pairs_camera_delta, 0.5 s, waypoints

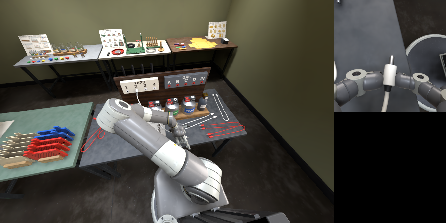R 142 213 919, 49 60 63, -6 75 -66, 13, tips 0 -21 157, 30 97 176, 0 15 160, -30 98 175. Base. Camera 1667, 0 -64 -77

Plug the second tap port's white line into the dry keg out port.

position x=-2 y=-17 z=-15 rotation rx=+0.0 ry=-0.3 rz=+0.3 grip=-13 thumb thumb_x=+0 thumb_y=+4 thumb_z=-1 index index_x=+0 index_y=-2 index_z=+1 middle middle_x=+0 middle_y=-10 middle_z=-5 ring ring_x=+0 ring_y=-3 ring_z=+1 | base forward=+0 left=+0 turn_left=+0.0
